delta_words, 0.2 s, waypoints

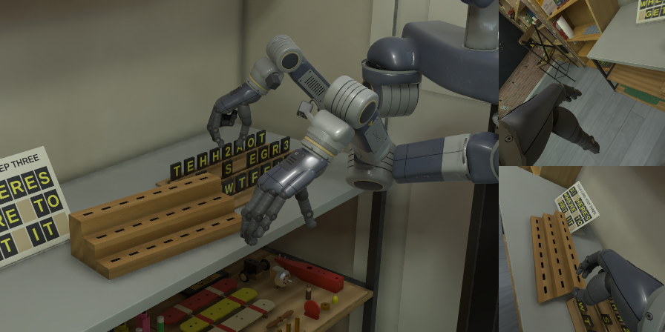R -31 629 1806, -3 100 1, -100 -3 -2, 26, tips 15 26 125, 24 66 126, 6 67 125, -10 40 67, -21 39 60. L 61 582 1244, 0 100 0, 91 0 42, 96, tips 15 12 123, 21 -106 124, 4 -106 125, -13 -107 122, -28 -104 102. Base. Camera 843, 1 36 93, 100 -2 0

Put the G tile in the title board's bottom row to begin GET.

R right 9 down 11 away 41 cw 5 close 6t501505499i500497499m500496500r500500499l500500500 L right 0 tipaway 0 B500500500
